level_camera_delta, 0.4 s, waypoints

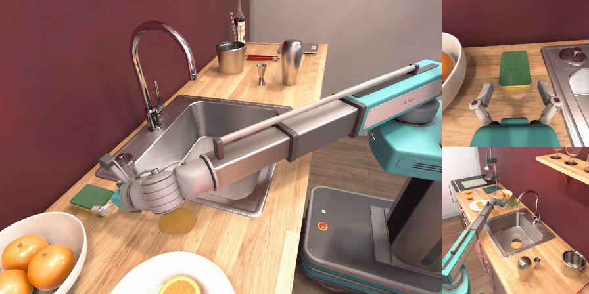R -310 438 391, -85 40 34, 37 0 93, 70. Camera 1396, -5 62 79, 100 8 0

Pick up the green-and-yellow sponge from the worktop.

R487500504500500500500
